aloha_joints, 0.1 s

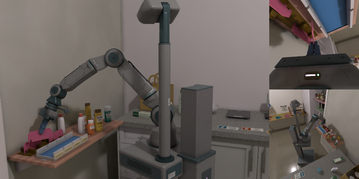R joints -31 36 13 91 21 34 -60, 497 465 1044, 6 49 -87, -100 10 -1, 2. Torso joints 573. Base. Camera -866 1088 1501, 71 -68 -17, -69 -72 -2
[-0.536, 0.622, 0.234, 1.585, 0.372, 0.597, -1.045, 0.02, 0.573, 0.000, 0.000, 0.000]

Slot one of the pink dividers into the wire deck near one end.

[-0.618, 0.562, 0.156, 1.671, 0.377, 0.503, -0.870, 0.00, 0.573, 0.000, 0.000, 0.000]
